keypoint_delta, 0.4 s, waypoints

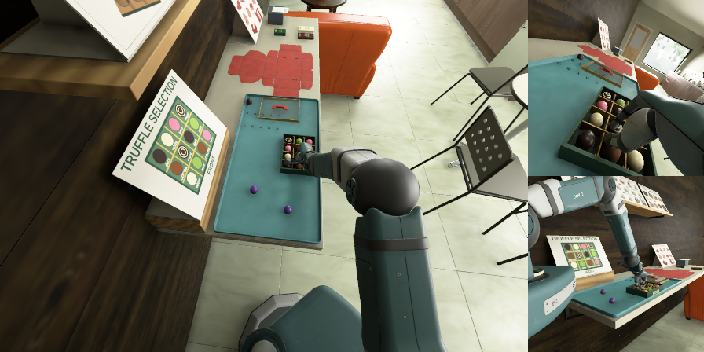R 135 752 549, -24 95 19, 26 -13 96, 2, tips 15 34 124, 16 60 125, 7 42 72. Base. Head 55 58. Camera 797, 0 85 53, 100 0 0

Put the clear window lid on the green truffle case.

R500497500501500505499501496t500500500i500498500m500500502 B500500500 E499500
